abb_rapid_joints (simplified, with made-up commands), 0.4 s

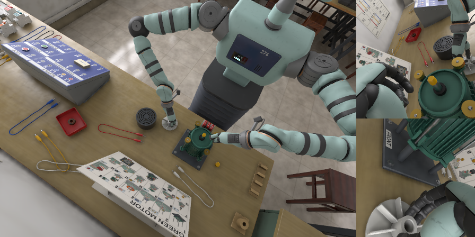R joints 52 66 -90 116 36 -30 49, 363 -178 808, -1 0 -100, 62 78 -1, 20, tips 13 20 104, 20 53 105, 5 53 105. L joints 85 63 -83 115 106 -45 23, 419 66 1031, -15 -9 -98, -49 87 0, 25, tips 14 -13 90, 13 -66 91, 5 -36 62. Torso joints 305. Base. Camera 748 -42 1659, -44 -12 -89, -52 84 15
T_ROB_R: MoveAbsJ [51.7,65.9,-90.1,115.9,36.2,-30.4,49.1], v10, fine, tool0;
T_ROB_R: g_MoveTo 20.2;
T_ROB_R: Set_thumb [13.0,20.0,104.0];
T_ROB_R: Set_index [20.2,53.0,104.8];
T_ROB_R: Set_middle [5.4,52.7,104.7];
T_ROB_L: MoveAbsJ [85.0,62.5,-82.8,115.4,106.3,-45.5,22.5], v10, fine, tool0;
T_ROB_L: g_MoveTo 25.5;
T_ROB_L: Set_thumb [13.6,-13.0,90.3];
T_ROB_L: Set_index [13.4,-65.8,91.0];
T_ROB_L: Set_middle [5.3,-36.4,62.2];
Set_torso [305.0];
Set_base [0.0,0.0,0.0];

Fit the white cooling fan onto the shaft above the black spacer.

T_ROB_R: MoveAbsJ [56.4,69.7,-90.5,121.5,41.4,-32.9,49.2], v100, fine, tool0;
T_ROB_R: g_MoveTo 5.2;
T_ROB_R: Set_thumb [12.9,26.8,103.1];
T_ROB_R: Set_index [19.8,49.3,104.0];
T_ROB_R: Set_middle [5.4,48.8,103.6];
T_ROB_L: MoveAbsJ [76.7,70.1,-84.7,118.0,94.2,-40.2,22.8], v300, fine, tool0;
T_ROB_L: g_MoveTo 25.2;
T_ROB_L: Set_thumb [13.7,-13.8,91.0];
T_ROB_L: Set_index [13.1,-66.4,91.1];
T_ROB_L: Set_middle [5.4,-36.8,61.8];
